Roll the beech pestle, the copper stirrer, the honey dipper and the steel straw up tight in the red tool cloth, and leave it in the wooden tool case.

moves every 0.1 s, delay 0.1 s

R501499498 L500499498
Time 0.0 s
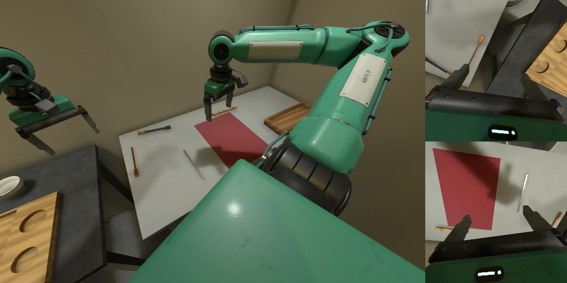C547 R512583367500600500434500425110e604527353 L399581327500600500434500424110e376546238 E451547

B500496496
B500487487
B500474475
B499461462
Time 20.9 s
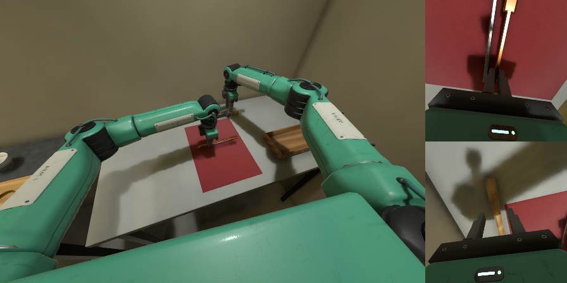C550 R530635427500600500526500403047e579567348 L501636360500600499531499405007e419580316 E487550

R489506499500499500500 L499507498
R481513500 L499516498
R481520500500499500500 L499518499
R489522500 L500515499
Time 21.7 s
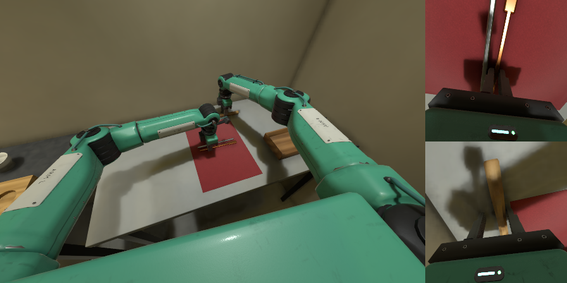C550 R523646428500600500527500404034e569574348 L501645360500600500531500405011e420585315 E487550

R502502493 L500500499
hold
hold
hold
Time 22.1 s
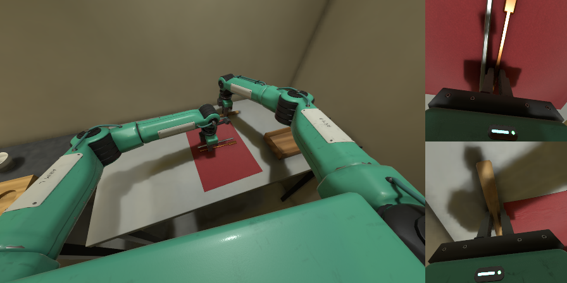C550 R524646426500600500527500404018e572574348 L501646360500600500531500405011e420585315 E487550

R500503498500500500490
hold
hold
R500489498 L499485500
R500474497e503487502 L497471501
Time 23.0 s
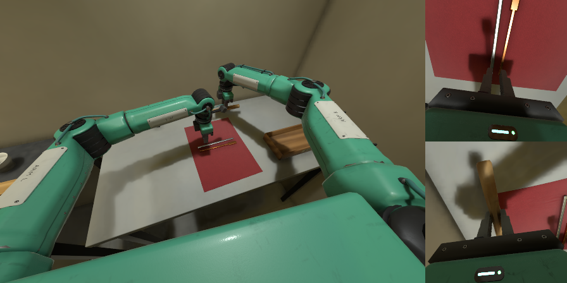C550 R522630421500600501528501404018e579566348 L494629363500600500529500404016e415577315 E487550

R483480448499499500500 L447483523500504500500
R482491444499498500500 L445488524500504500505
R482502443 L445492524500504501500
R483511445e508504498 L444496523500504501504
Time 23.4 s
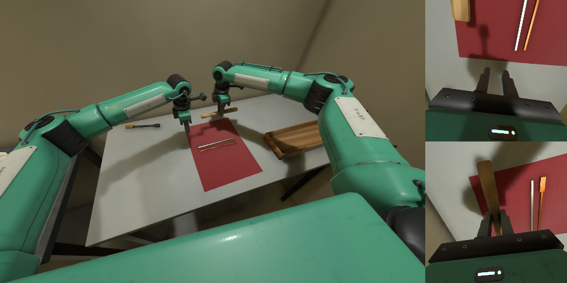C550 R515623399500600501530501405018e591560346 L472622373500600500523500403026e403571312 E487550

R485519452499499500500e503507499 L444499523500504500500
R487523461e498513500 L444501524500504500505
R491525473e497514500 L445503524500504500500
R495524484500500500500 L445507523500504501503
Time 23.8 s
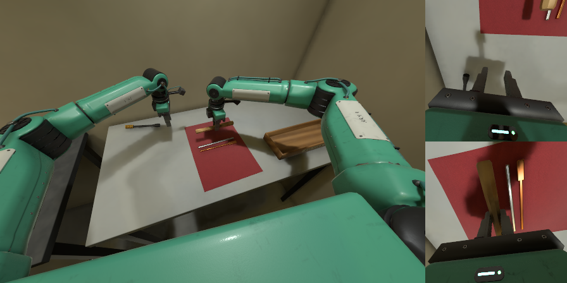C550 R509632381500600500531500405018e595563345 L448622384501600500517499402035e395569308 E487550

R499515492 L446509523501504501500
L447510523501504501500
R500499499 L451513520500504500500
L458514517500503500500
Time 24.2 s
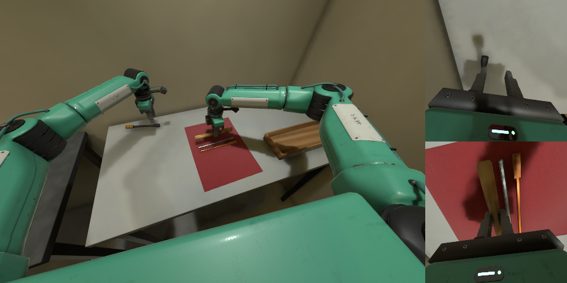C550 R509637378500600500531500405018e595566345 L425626394500600500511500401038e392569306 E487550

L467515514501502501500
L477514509501502501500
L489509504
hold
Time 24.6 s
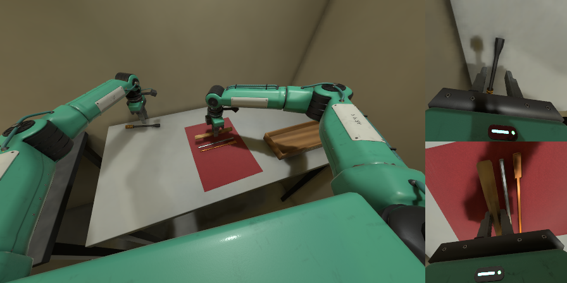C550 R509637378500600500531500405018e595566345 L412633400500600500508500400038e395571308 E487550

hold
hold
hold
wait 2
L501499499
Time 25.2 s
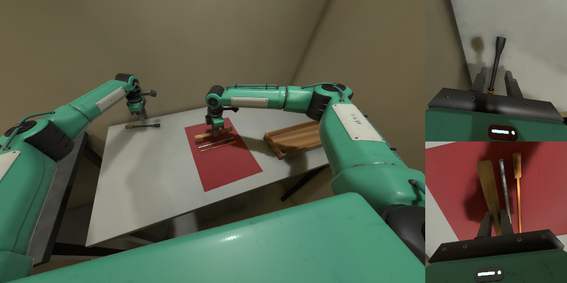C550 R509637378500600500531500405018e594566345 L412633400500600500508500400038e395571308 E487550

R501500499
hold
R500499500
hold
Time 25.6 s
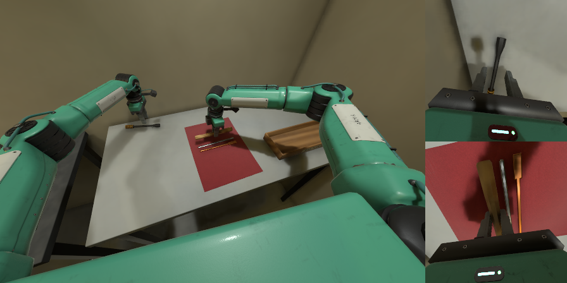C550 R509637378500600500531500405018e595566345 L412633400500600500508500400038e395571308 E487550

R500503499 L495503498500501500500
R500513499 L485509498
R500518499 L481516497500501500500
R500517499 L486521498500502500500
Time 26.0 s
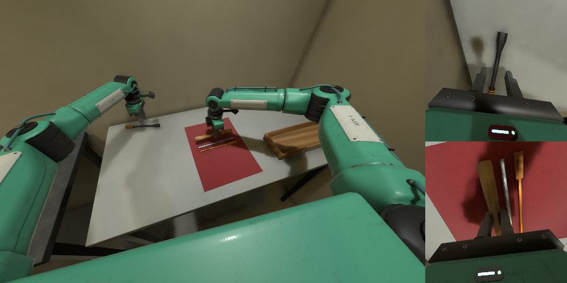C550 R509641378500600500531500405018e594568345 L408636400500600500507500400038e395572308 E487550

R500512497 L493522498
R502507496 L498519498
R502503495 L499511498500500500469
R502502494 L500504498
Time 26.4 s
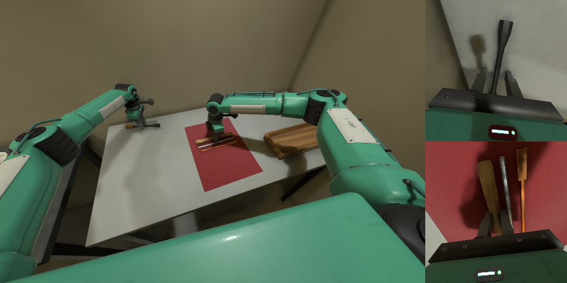C550 R509646377500600500531500405018e594571344 L405645400500600500505500400038e396577307 E487550

R501501495500500500510
R501500498500500500507
R500500500
hold
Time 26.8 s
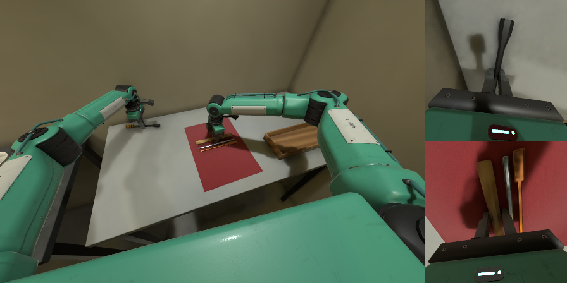C550 R509646376500600500531500405025e595571344 L405646400500600500505500400010e396577308 E487550

hold
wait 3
R500486499 L500485499
R501471500 L503471498
R504457506e501479502 L513460495501499500500
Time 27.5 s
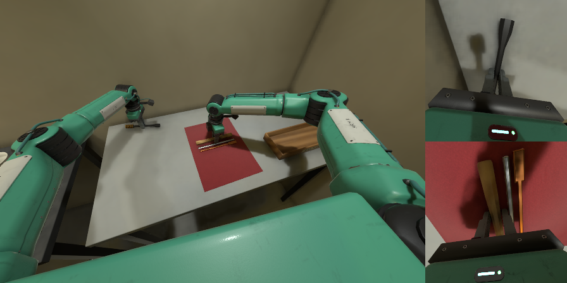C550 R509645376500600500531500405025e595571344 L405644400500600499505499400010e396576307 E487550

R509452513e503477501 L525459491501498500500
R517458527e504480500 L539464488500497500500
R525471539 L549474486500496500500
R530488547 L556482485500496500500
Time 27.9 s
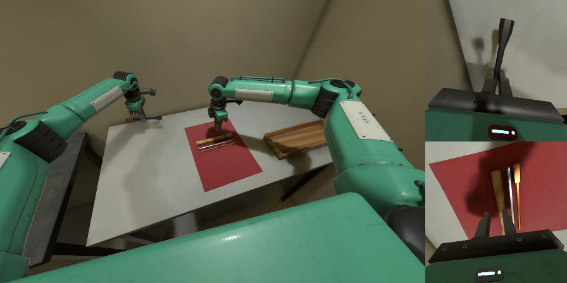C550 R513627383500600500531500405025e598562344 L415628397500600500508500400010e392570306 E487550

R530502549 L557486484500496500500
R527514543 L557490483500496499500
R522520535 L557493483500495499500
R516523525 L558495483499496500500
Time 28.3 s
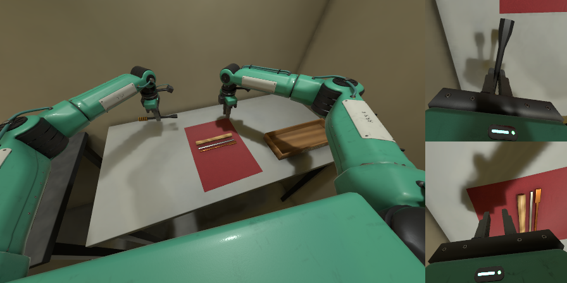C550 R525626403500600499531499405025e597562344 L439622390500600501514501401010e394568308 E487550

R510522516e489510503 L558497483499496500500
R505514507 L557499483500496499500
L556502482500496499500
L557503482500496500500
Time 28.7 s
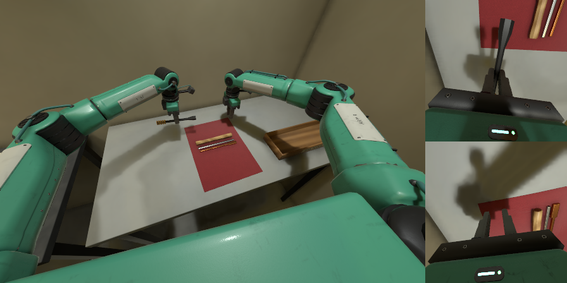C550 R530635411500600499531499405025e595566344 L464621384500600500521500402010e403569312 E487550

L557505483500496500500
L557508483500496499500
L554511483500496499500
R499499499 L549512485500496500500
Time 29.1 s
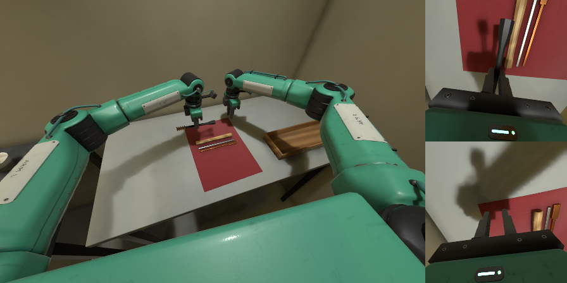C550 R530635411500600500531500405025e595566344 L485624378500600500526500403010e417571317 E487550

L542514487501497500500e534513505
L532516489
L521516492500499499500
L510510496
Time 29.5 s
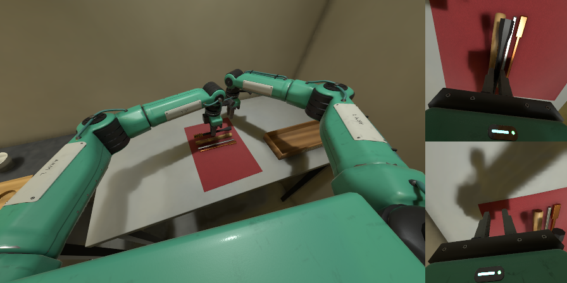C550 R530635411500600500531500405025e594566344 L507631371499600500531500405010e429575319 E487550

hold
hold
hold
hold
hold
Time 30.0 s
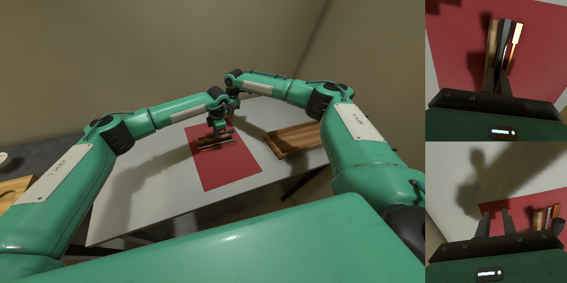C550 R530635411500600500531500405025e594566344 L510633371500600500531500405010e432577319 E487550

R499498498
L498499498
hold
hold
hold
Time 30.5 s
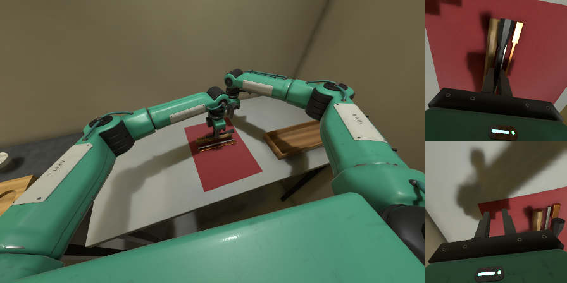C550 R530635411500600500531500405025e594566344 L509633371500600500531500405010e431577319 E487550

L502505491
L505511484
L504515484
L502516490
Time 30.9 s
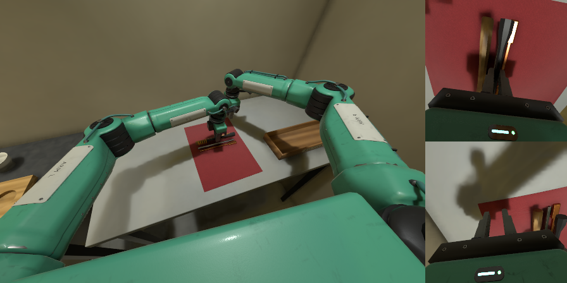C550 R530635411500600500531500405025e594566344 L511637367500600500531500405010e431579318 E487550

R499499499 L500514494
L500510497500500500507
L499505498
hold
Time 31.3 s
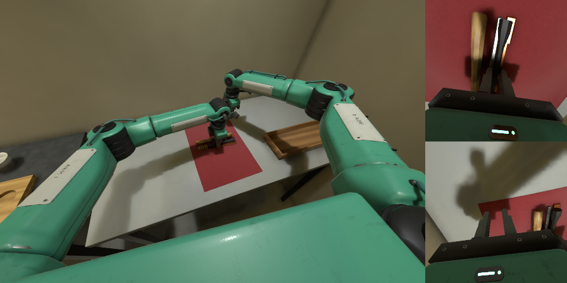C550 R530635411500600500531500405025e594566344 L511642365500600500531500405017e431582318 E487550

hold
L500499499
hold
hold
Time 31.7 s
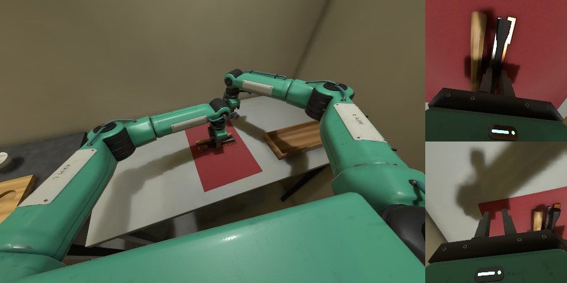C550 R530635411500600500531500405025e594566345 L511643365500600500531500405017e431582318 E487550

hold
L499487499
L498473500
L492462503
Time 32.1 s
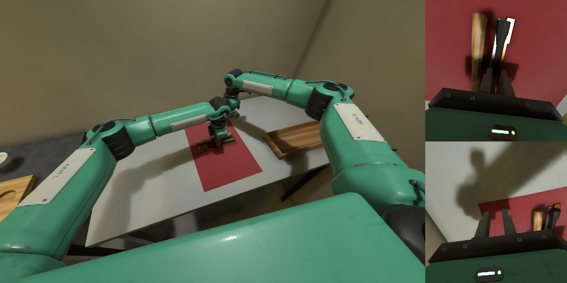C550 R530635411500600500531500405025e594566344 L511639365500600500531500405017e431581318 E487550

L484459506500500500504
L471464513
L460473520
L453484524
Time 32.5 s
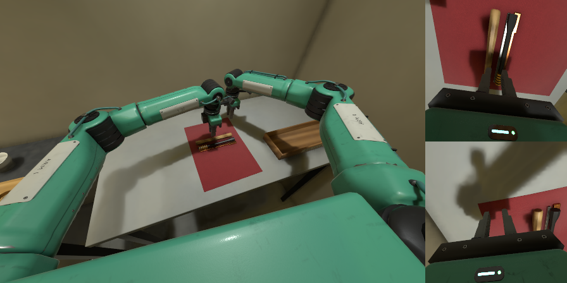C550 R530635411500600500531500405025e594566345 L505625368500600500531500405021e425573319 E487550

L451495525500500500504
L452504524
L454510523
L459516520
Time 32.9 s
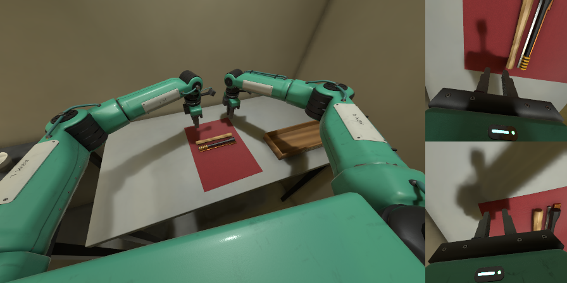C550 R530635411500600500531500405025e595566344 L482623381501600500531499405025e415570317 E487550

L465519517
L475520512
L483518507
L492511502
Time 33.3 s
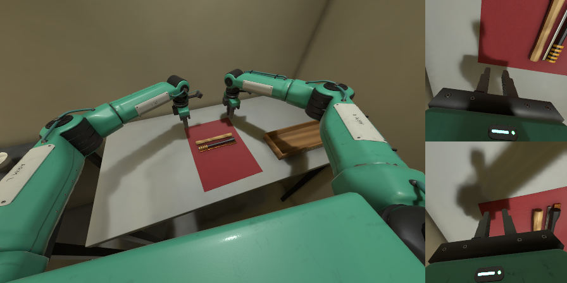C550 R530635411500600500531500405025e595566344 L469631388501600499531499405025e411573315 E487550

L497503500
hold
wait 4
L500499498
hold
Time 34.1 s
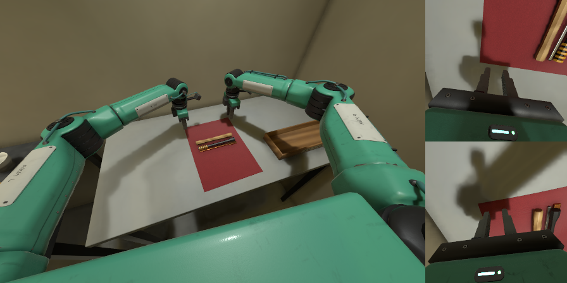C550 R530635411500600500531500405025e595566344 L468633388500600500531500405025e410574314 E487550

L500499499
hold
hold
R501512500 L500512499
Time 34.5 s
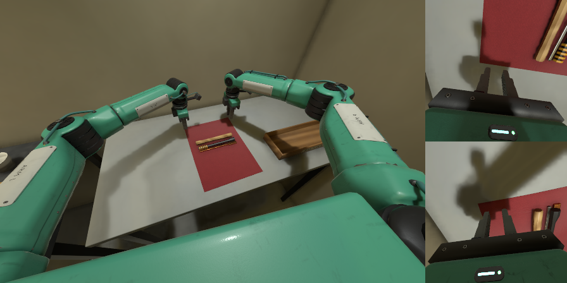C550 R530635411500600500531500405025e595566344 L468633388500600500531500405025e411574314 E487550

R503525502 L501525499
R504528502 L501528499
R504521501 L499521500
R503513499 L499514499
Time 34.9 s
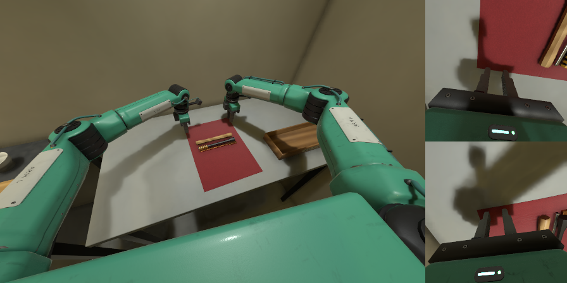C550 R531643412501600500531499405025e594570344 L469642388500600500531499405025e412578314 E487550

R501508498500500500494 L499508498500500501494
R501505497 L500504497
R501505495500500500490 L500502496500500500490
R501505495500500499490 L500502495500500500490
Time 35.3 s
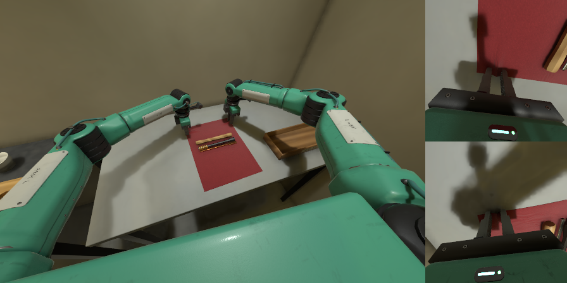C550 R532646413500600500531500405019e594572345 L469646389500600500531500405019e413580315 E487550

R502505495499500499497e499498500 L500502495500500500497
R502505494e499499500 L501502495
R502505494499500500495 L501502495500500500495
hold
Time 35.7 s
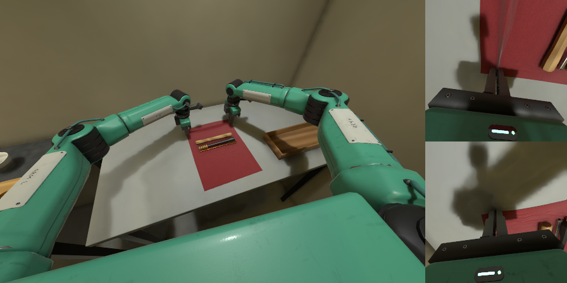C550 R533646411500600500531500405003e595571344 L469646387500600500531500405004e412581314 E487550

R501505495 L500502496
R501505496
hold
hold
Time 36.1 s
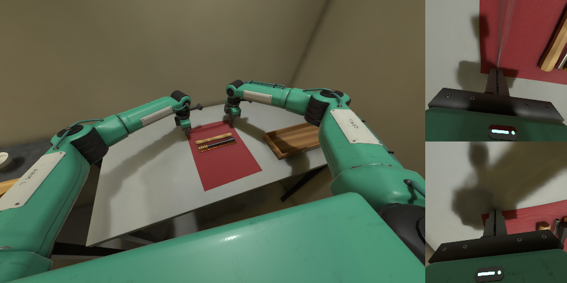C550 R533647410500600500531500405002e596571344 L469646386500600500531500405002e411581314 E487550

R502494494502500500500 L501492495502500501500
R503483490505500501500 L502481492505500501500e489496497
R504471487509500503500 L503471487509500502500
R505466482511500503500 L504467482511500503500
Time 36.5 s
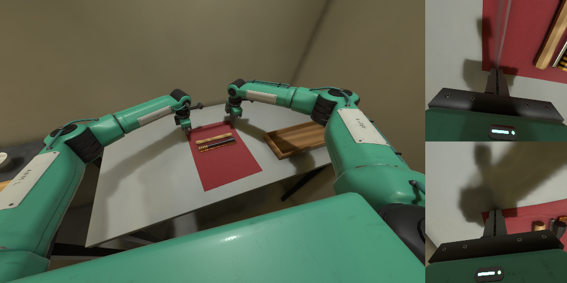C550 R534642407499600505531505405002e600569342 L470641384498600505531506405002e409579312 E487550

R507467477511500503500 L507468477511500504500
R509471473511500504500 L509472473510500504500
R510478469511500504500 L510479469510500503500
R511485464510500504500e534492478 L511485464511500503500
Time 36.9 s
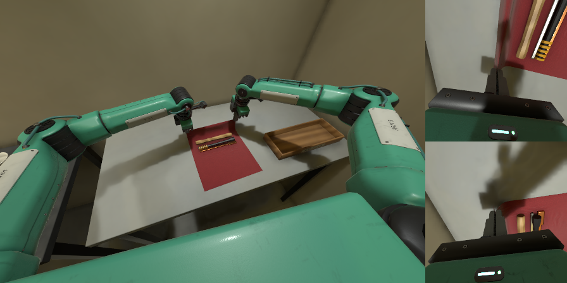C550 R537630398493597522530523408002e616564335 L473629374493597522530523407002e401574311 E487550

R512492461510500503500 L512492460511500503500
R513499459511500503500 L512499459511500504500
R513508460510500503500 L512508460510500504500
R512515463509500503500 L512515462509500503500
